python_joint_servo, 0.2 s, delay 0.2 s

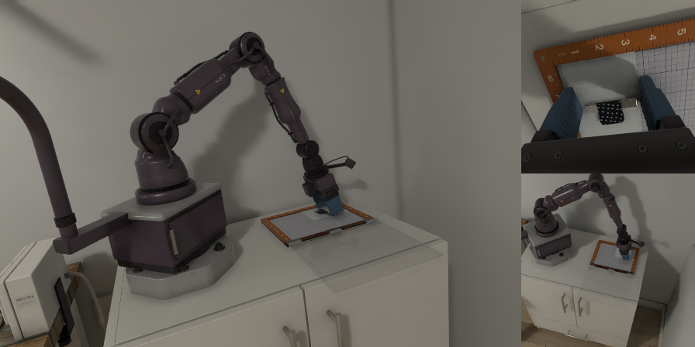R joints -61 54 -5 105 7 7 7, 249 364 25, 18 19 -97, 70 -71 0, 68. Camera 511 -525 358, -45 86 -22, 89 43 -14
arm.servo_j([-1.072, 0.943, -0.094, 1.824, 0.123, 0.119, 0.124])
arm.gripper.move(0.068)

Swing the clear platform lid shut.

arm.servo_j([-0.875, 0.850, 0.004, 1.881, 0.077, 0.132, 0.025])
